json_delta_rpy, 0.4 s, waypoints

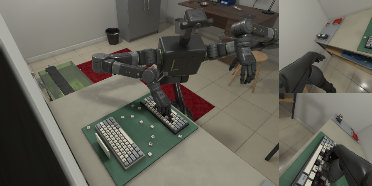R 457 -192 37, 0 0 -100, 86 51 0, 1, tips 17 35 107, 18 58 108, 7 43 74, -10 40 66, -22 39 59. L 458 171 244, 0 0 -100, -100 0 0, 96, tips 15 12 123, 21 -106 124, 4 -106 125, -13 -107 122, -28 -104 102. Base. Camera 1112 -401 754, -75 9 -65, 13 99 -2

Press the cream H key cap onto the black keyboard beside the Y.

{"right": {"position": {"x": -0.4, "y": 0.2, "z": -12.3}, "rotation": {"roll": 0.1, "pitch": 0.0, "yaw": 0.1}, "grip": 0.00, "thumb": {"thumb_x": 0.0, "thumb_y": 3.2, "thumb_z": 0.1}, "index": {"index_x": 1.1, "index_y": -6.8, "index_z": 0.0}, "middle": {"middle_x": 0.0, "middle_y": 0.1, "middle_z": -0.3}, "ring": {"ring_x": 0.0, "ring_y": 0.0, "ring_z": 0.2}, "little": {"little_x": 0.3, "little_y": 0.2, "little_z": -0.8}}, "left": {"position": {"x": 0.1, "y": 0.5, "z": -0.2}}, "base": {"forward": 0.0, "left": -0.1, "turn_left": 0.0}}
